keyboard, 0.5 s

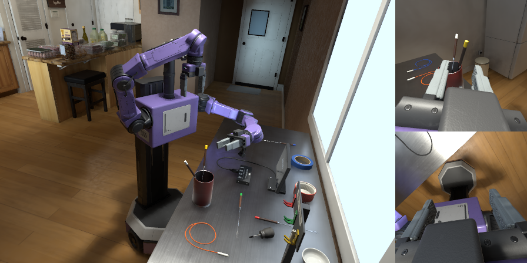R 1 339 1043, 0 100 0, -72 0 -70, 94. L 150 533 915, -77 1 -64, -62 26 74, 42. Base. Camera 735, 3 46 89, 100 -7 0

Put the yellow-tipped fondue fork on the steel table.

L> a9 f10 s9 k1 e1
